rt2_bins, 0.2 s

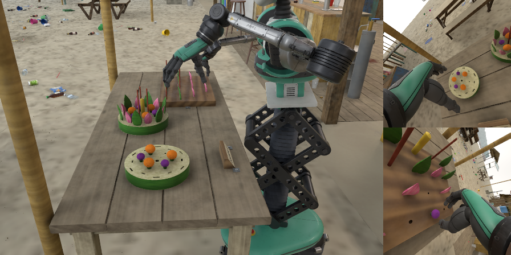R 398 -394 57, -16 -29 -94, 85 -53 2, 39, tips 15 20 124, 24 74 125, 6 74 125, -10 40 66, -21 39 60. L 349 400 281, -1 0 -100, -94 -34 0, 96, tips 15 12 123, 21 -106 124, 4 -106 125, -13 -107 122, -28 -104 102. Base. Camera 164 1364 612, 15 -88 -45, -99 -17 0

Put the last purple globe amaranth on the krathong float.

0 128 128 126 128 128 128 150 128 128 128 128 128 128 128 128 128 128 128 128 128 128 128 128 128 128 128 128 128 0 128 128 128 128 128 128 128 128 128 128 128 128 128 128 128 128 128 128
